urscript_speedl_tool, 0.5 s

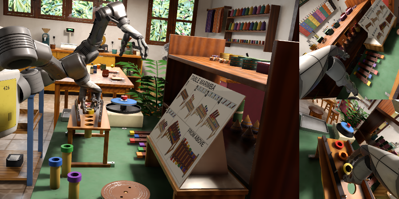R -236 343 1294, 1 100 1, 55 -1 84, 38, tips 14 23 134, 26 77 136, 7 77 135, -11 46 60. L -76 102 1470, 0 100 0, -95 0 32, 104, tips 9 10 133, 26 -112 135, 7 -113 135, -11 -43 71. Base. Camera 521, 2 21 98, 100 -9 0

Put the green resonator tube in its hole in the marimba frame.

speedl(in_tool([-0.032, -0.055, -0.099, 0.00, 0.00, -0.03]), a=5) # right
rq_move(131) # right
set_thumb([-0.002, -0.012, 0.000]) # right
set_index([0.000, 0.013, 0.000]) # right
set_middle([0.000, 0.013, 0.000]) # right
set_ring([0.000, -0.006, 0.019]) # right
speedl(in_tool([0.000, 0.000, 0.000, 0.00, 0.00, 0.00]), a=5) # left
rq_move(0) # left
set_thumb([0.000, 0.000, 0.000]) # left
set_index([0.000, 0.000, 0.000]) # left
set_middle([0.000, 0.000, 0.000]) # left
set_ring([0.000, 0.000, 0.000]) # left
set_base([0.000, 0.000, 0.000])
